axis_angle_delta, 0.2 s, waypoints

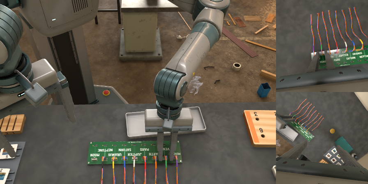R 583 -297 293, 0 0 -100, 0 -100 0, 128. L 696 -17 38, 21 -15 -97, -59 -81 0, 22. Camera 956 -318 781, -52 39 -75, 61 80 -1

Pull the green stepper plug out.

right position: 0.0 0.0 0.0; rotation: -0.71 -0.70 0.05 0.1
left position: 0.2 -0.1 -0.5; rotation: 0.11 0.13 -0.99 0.3
